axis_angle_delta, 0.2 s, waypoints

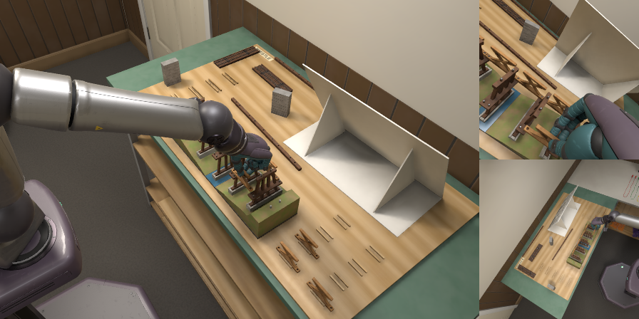R 542 -155 168, -10 3 -99, 99 5 -10, 2, tips 15 38 125, 21 55 125, 5 54 123, -10 40 66, -21 39 59. Base. Camera 193 -633 861, 39 55 -74, 82 -58 0

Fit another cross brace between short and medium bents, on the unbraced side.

position: 0.2 -0.1 -0.8; gripper: 0.0; thumb: 0.0 0.8 -0.2; index: 0.0 -0.5 -0.2; middle: 0.0 -0.4 -0.2; ring: 0.0 0.0 0.0; little: 0.0 0.0 0.0
base: 0.0 0.0 0.0
